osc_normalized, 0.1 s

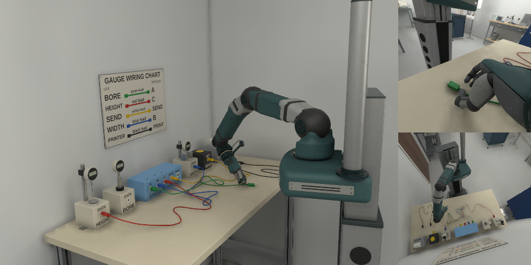R 356 -331 16, -52 -10 -85, -19 98 0, 11, tips 17 28 106, 17 65 108, 7 44 75. Base. Camera 9 1314 626, 32 -92 -22, -95 -32 -3

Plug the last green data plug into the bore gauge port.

[-0.001, 0.000, -0.036, 0.000, 0.000, 0.000, 0.77, 0.000, 0.000, 0.000, 0.000, 0.000, 0.000, 0.000, 0.000, 0.000, 0.000, 0.000, 0.000]
